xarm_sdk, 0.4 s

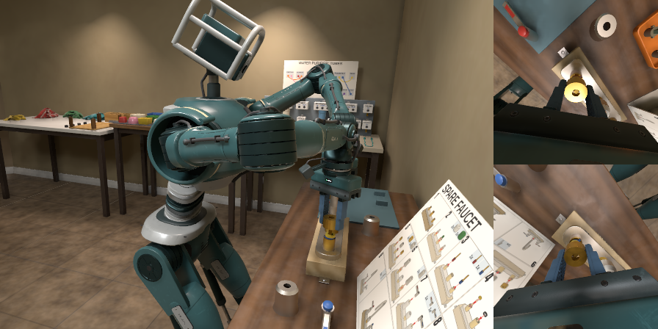R 390 -131 125, 0 -1 -100, -83 56 -1, 36. L 389 71 125, 1 0 -100, 64 -77 1, 36. Base. Camera 410 -904 458, -28 92 -26, 95 30 3
right.set_servo_cartesian([389.5, -131.5, 125.3, -179.4, -0.4, -124.1])
right.set_gripper_position(279)
left.set_servo_cartesian([388.7, 70.8, 125.1, 179.5, -0.2, 39.8])
left.set_gripper_position(280)
base.move(0.0, 0.0, 0.0)

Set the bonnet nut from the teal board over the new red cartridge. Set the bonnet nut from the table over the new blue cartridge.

right.set_servo_cartesian([389.8, -131.8, 94.7, -179.8, 0.0, -124.1])
right.set_gripper_position(0)
left.set_servo_cartesian([389.0, 69.6, 94.5, 180.0, -0.8, 39.8])
left.set_gripper_position(203)
base.move(-0.1, 0.1, 0.0)
